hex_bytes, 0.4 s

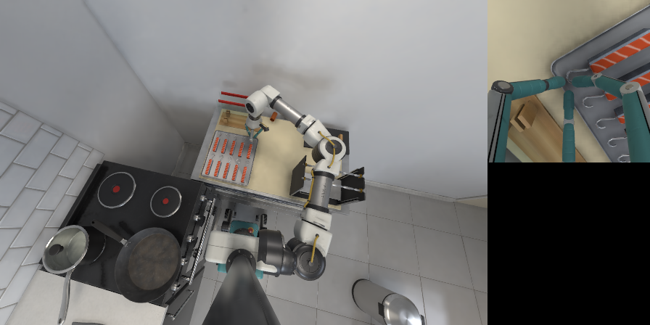R 51 857 493, 0 100 0, -96 0 -29, 12, tips 0 -12 200, 10 6 199, -11 6 199. Camera 912, 0 93 36, 100 0 0

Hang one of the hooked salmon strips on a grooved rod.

8078088BD800800800EDA800800800800800800800800800
